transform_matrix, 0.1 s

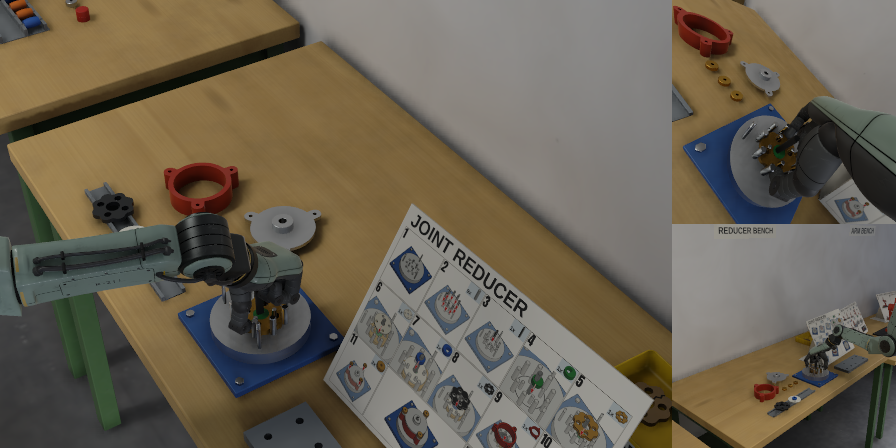R 559 191 869, 0 0 -100, 65 76 0, 37, tips 19 18 139, 20 94 140, 8 54 76, -14 52 67. Base. Camera 616 -888 1975, 4 75 -66, 100 -5 0
matrix: -0.762 0.647 -0.005 0.559 0.647 0.762 -0.002 0.191 0.003 -0.004 -1.000 0.869; gripper: 0.037; thumb: 0.019 0.018 0.139; index: 0.020 0.094 0.140; middle: 0.008 0.054 0.076; ring: -0.014 0.052 0.067
base: 0.000 0.000 0.000

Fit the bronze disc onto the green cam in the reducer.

matrix: -0.762 0.647 -0.005 0.559 0.647 0.762 -0.003 0.191 0.002 -0.005 -1.000 0.868; gripper: 0.040; thumb: 0.019 0.016 0.142; index: 0.020 0.096 0.142; middle: 0.008 0.053 0.077
